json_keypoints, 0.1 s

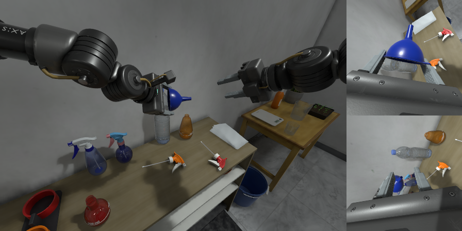R 598 -117 432, 58 66 -48, -2 -58 -81, 46. L 589 69 384, 72 -41 -56, -66 -16 -74, 83. Camera 129 10 630, 83 8 -56, 10 -100 0
{"right": {"points": [528.5, -196.2, 490.2, 598.5, -98.2, 459.0, 597.2, -136.3, 405.6]}, "left": {"points": [502.3, 118.7, 450.6, 554.6, 60.9, 345.8, 622.6, 77.1, 421.6]}}

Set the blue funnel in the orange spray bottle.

{"right": {"points": [522.1, -248.7, 432.3, 589.9, -137.3, 418.8, 620.0, -213.8, 352.4]}, "left": {"points": [516.4, 117.5, 420.3, 581.1, 93.8, 309.9, 633.4, 67.9, 392.3]}}
